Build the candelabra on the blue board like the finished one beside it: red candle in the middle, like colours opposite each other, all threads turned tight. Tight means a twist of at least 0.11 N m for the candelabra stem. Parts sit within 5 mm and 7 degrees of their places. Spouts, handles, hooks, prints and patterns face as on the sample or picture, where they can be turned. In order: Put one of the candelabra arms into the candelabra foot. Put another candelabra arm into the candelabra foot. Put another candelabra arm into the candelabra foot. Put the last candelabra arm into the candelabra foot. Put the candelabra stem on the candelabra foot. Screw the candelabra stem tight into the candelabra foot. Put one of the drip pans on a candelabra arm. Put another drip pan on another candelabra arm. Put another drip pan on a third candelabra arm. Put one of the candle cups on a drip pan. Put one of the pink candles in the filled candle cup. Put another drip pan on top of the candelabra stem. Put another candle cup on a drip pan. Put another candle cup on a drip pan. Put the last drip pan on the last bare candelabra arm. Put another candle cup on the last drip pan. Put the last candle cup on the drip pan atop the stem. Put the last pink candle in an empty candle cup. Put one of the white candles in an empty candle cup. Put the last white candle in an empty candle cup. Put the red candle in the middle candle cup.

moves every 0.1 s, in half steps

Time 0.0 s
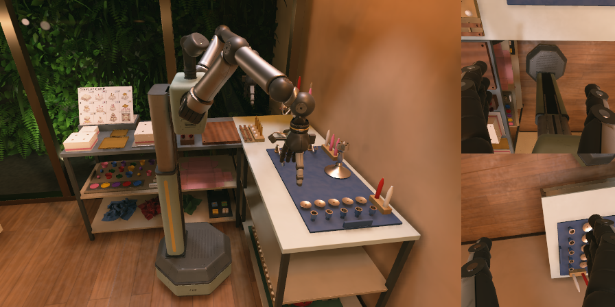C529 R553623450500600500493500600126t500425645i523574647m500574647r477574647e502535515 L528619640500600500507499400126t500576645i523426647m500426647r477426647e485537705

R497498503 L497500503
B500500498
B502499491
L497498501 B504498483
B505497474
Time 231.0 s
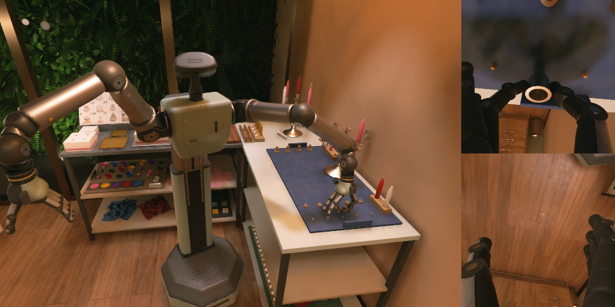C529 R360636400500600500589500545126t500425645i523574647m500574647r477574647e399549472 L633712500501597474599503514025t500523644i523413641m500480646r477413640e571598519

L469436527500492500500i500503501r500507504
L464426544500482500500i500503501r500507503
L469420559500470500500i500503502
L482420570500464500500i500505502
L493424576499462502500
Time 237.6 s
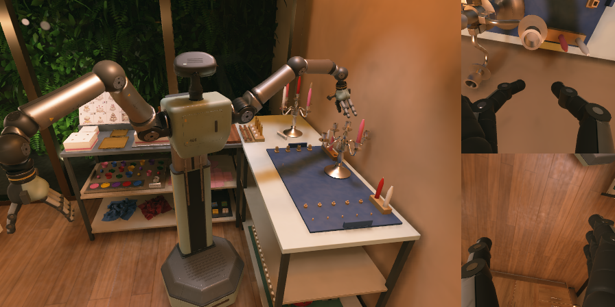C529 R360636400500600500589500545126t500425645i523574647m500574647r477574647e399549472 L669639642525597503479503598035t500527645i523397629m500475646r477401632e580567603

L506566575501494498500
L507576567501494498500e527576542
L504584553503492499500e529576530
L502594541502492501500e523568519
L501592526501494498500e519558513
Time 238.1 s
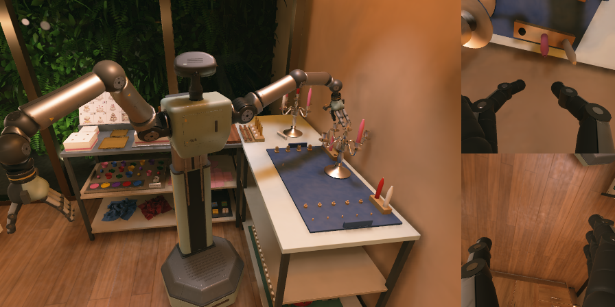C529 R360636400500600500589500545126t500425645i523574647m500574647r477574647e399549472 L672662659525597505472502596035t500527645i523397629m500475646r477401632e586585614

L498588516501496498500
L498568512
L498544506500498500500
L497520503
hold
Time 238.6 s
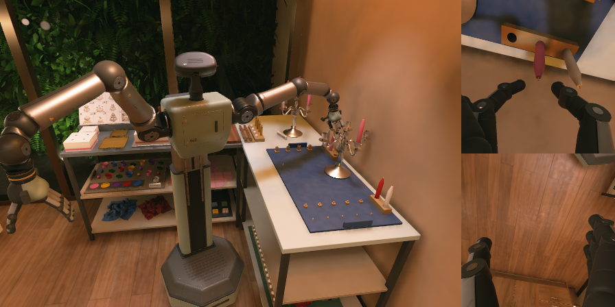C529 R360636400500600500589500545126t500425645i523574647m500574647r477574647e399549472 L672678662525597506470502595035t500527645i523397629m500475646r477401632e589595616

hold
hold
hold
L501514498
L501528496
L501538496499500497500
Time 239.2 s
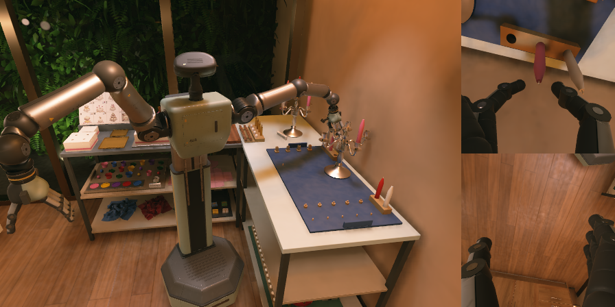C529 R360636400500600500589500545126t500425645i523574647m500574647r477574647e399549472 L672682661525597506470502595035t500527645i523397629m500475646r477401632e589597616

L500538500
L497540501500500500500e505530504
L497538501e505536504
L497534501e506536502
L497530501t500499500m500501500r500496497
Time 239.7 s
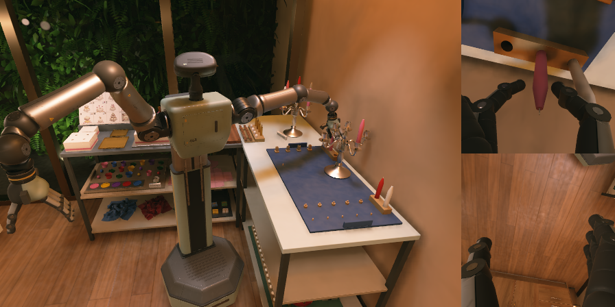C529 R360636400500600500589500545126t500425645i523574647m500574647r477574647e399549472 L673693661525597505470503595035t500527645i523397629m500475646r477401632e591605616

L497524501t500495500m500505500
L497518501t500492500m500508500
L496510500t500489500m500510500
Lt500497500m500501500
Lt500494498i500502502m500510497r500502502
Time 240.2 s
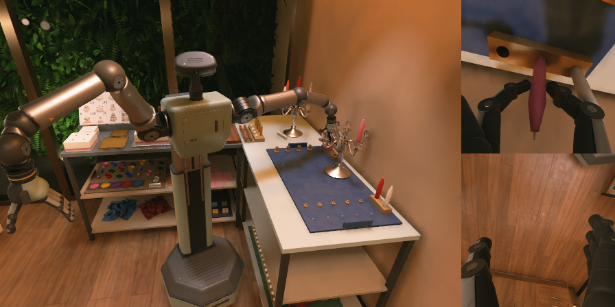C529 R360636400500600500589500545126t500425645i523574647m500574647r477574647e399549472 L673698661526597505470503595019t500519645i523397629m500482647r477397629e591608616

Lt500486494i500506505m500522490r500505504
Lt500479490m500532483r500506505
Lt500479490i500506505r500506505
Lt500479490i500506505m500530484r500506505
Lt500479491i500506505r500506505
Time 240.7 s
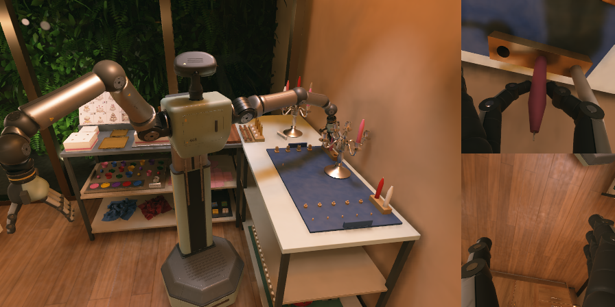C529 R360636400500600500589500545126t500425645i523574647m500574647r477574647e399549472 L673698661526597505470503595015t500518644i523404635m500485645r477404635e591608616

Li500507505r500507505
hold
L497496501
Li500503502r500502501
hold
L497496501i500503501r500502501
Li500501500r500504502
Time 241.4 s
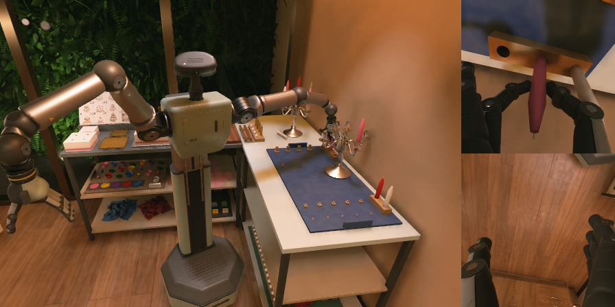C529 R360636400500600500589500545126t500425645i523574647m500574647r477574647e399549472 L673697661526597505470503595014t500517644i523414642m500485645r477413641e591608616

Li500501501
L497488501i500504502r500504502
L497472501i500504502r500504502
L497458501i500500499r500504502
L496454500i500501500
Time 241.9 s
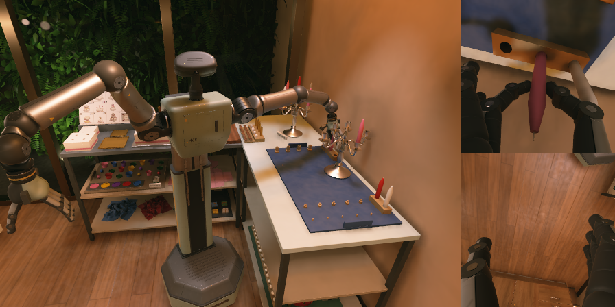C529 R360636400500600500589500545126t500425645i523574647m500574647r477574647e399549472 L673693661526597505470503595014t500517644i523417643m500485645r477418644e591605616

L496448499500498500500i500503501r500503501
L497442501500494500500i500505502
L498426499500490500500
L494412493500482500500
L491404490500476500500
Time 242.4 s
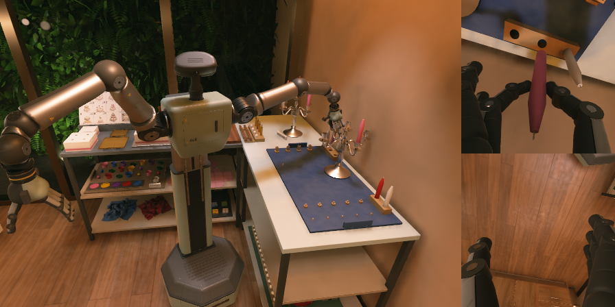C529 R361636400500600500589500545126t500425645i523574647m500574647r477574647e399549472 L672674660525596508462503592014t500517644i523421644m500485645r477422645e590593612

L491402484500476500500
L489400479500474500500e488442468
L486406475500474500500
L484406473500476500500
L483408466500476500500
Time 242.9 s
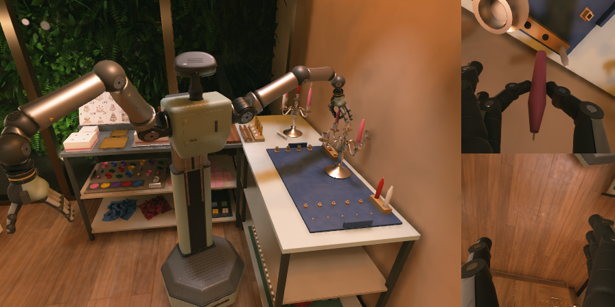C529 R360636400500600500589500545126t500425645i523574647m500574647r477574647e399549472 L670649654523596513441503581014t500517644i523421644m500485645r477422645e586575603

L479410458500474500500
L476414450499474502500
L473424445499476502500
L473438445500480500500
L475458452500486500500
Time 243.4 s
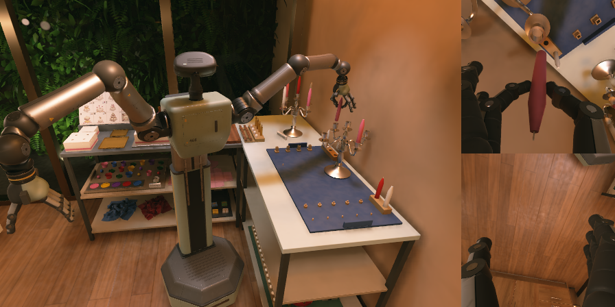C529 R360636400500600500589500545126t500425645i523574647m500574647r477574647e399549472 L664628640519596518424503565014t500517644i523421644m500485645r477422645e578560590

L480480463500492500500
L488496481
L496500494
hold
hold
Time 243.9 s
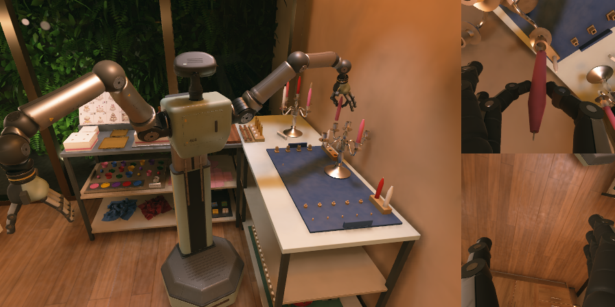C529 R360636400500600500589500545126t500425645i523574647m500574647r477574647e399549472 L661626634519596519422503563014t500517644i523421644m500485645r477422645e576557584

L497498501
L494498498497500501500
L492498493
L491502490496500500500
L492508493496500500500
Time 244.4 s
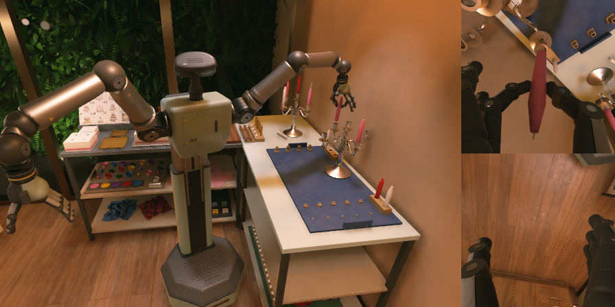C529 R360636400500600500589500545126t500425645i523574647m500574647r477574647e399549472 L660626633518597517422503563014t500517644i523421644m500485645r477422645e576557584

L494512498
L497512503
L499510504
L497510501
L497514501
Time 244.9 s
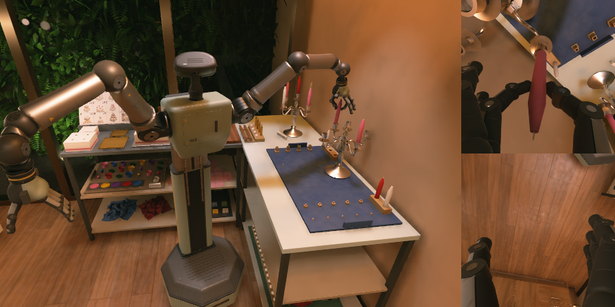C529 R360636400500600500589500545126t500425645i523574647m500574647r477574647e399549472 L660630632518597516422504563014t500517644i523421644m500485645r477422645e577557584

L497516501
L497522503
L497530503e513516494
L499538504e515520493
L501548503e515518493
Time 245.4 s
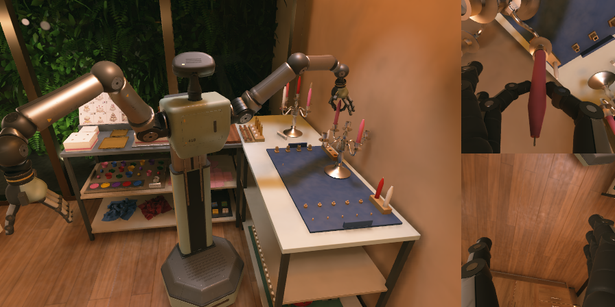C529 R359637400501600500589499545126t500425645i523574647m500574647r477574647e399549472 L659633632519597517422504563014t500517643i523421644m500485645r477422645e578559582

L505542504
hold
hold
Lt500485493i500501501m500519490r500501500
Lt500486494m500517491
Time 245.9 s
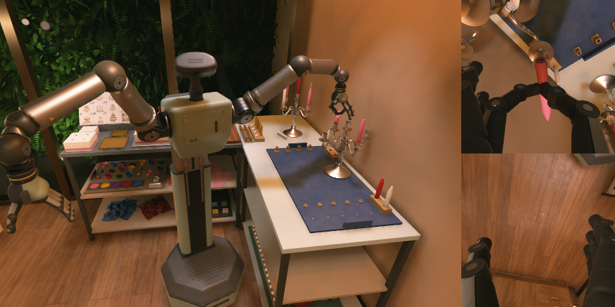C529 R361636400500600500589500545126t500425645i523574647m500574647r477574647e399549472 L660638633517597516422504563000t500510641i523421645m500498640r477422645e579561581

Lt500505504i500476484m500490506r500475484
Lt500502502i500477485m500497503r500476485
Lt500494498i500487492m500509497r500487492
Lt500502502i500493495m500494503r500493494
Lt500503502i500496497
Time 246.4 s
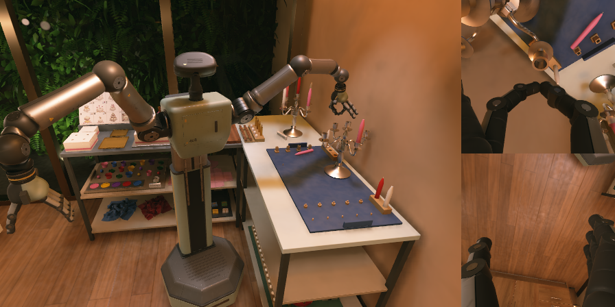C529 R360636400500600500589500545126t500425645i523574647m500574647r477574647e399549472 L660638633518597516422504563000t500511643i523401632m500495644r477401632e579561581

hold
Lm500497501
L489502507500502500500t500504500m500496500
L478508513501506498500t500507500m500493500
L467520520503514497500t500510500m500490500
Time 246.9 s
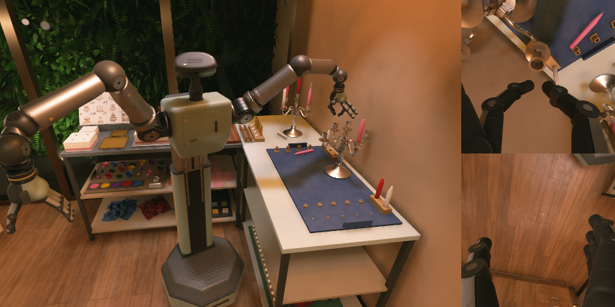C529 R360636400500600500589500545126t500425645i523574647m500574647r477574647e399549472 L658639634518597516424504564012t500516645i523398629m500486647r477398629e579561580

L457536524507524494500t500509500
L449548528507530492500t500506500m500495500
L446554529507532492500
L448556530507532492500
L450558531507532492500m500499500
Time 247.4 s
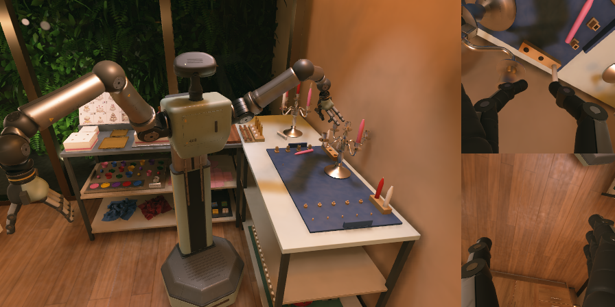C529 R360636400500600500589500545126t500425645i523574647m500574647r477574647e399549472 L646653641529594516444503583029t500524645i523398629m500478647r477397629e582564572

L450564531505530491500
L448570532505526493500
L447576534502516494500
L448580532501506498500
L448582530
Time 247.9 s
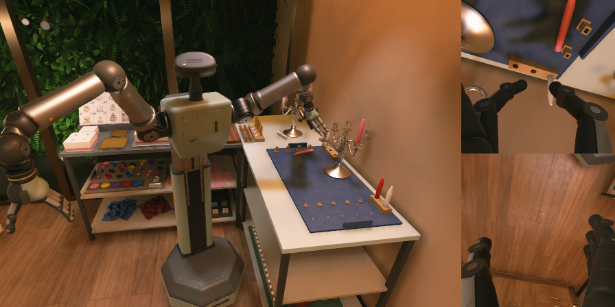C529 R360636400500600500589500545126t500425645i523574647m500574647r477574647e399549472 L632673650537592513461503592029t500524645i523398629m500477647r477397629e587572579

L451586529
L453588527
L456590526500500500500
L464592523
L472590517
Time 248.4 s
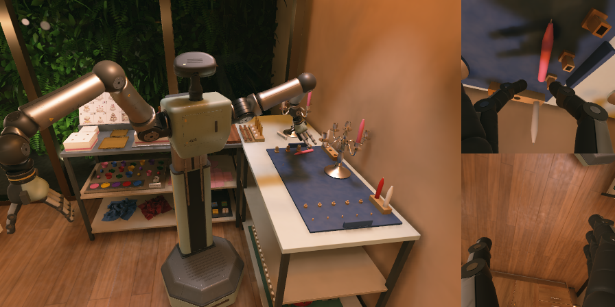C529 R360636400500600500589500545126t500425645i523574647m500574647r477574647e399549472 L620698657537592513461503592029t500524645i523398629m500477647r477397629e592584592

L481576512
L487556506
L493532502
hold
hold
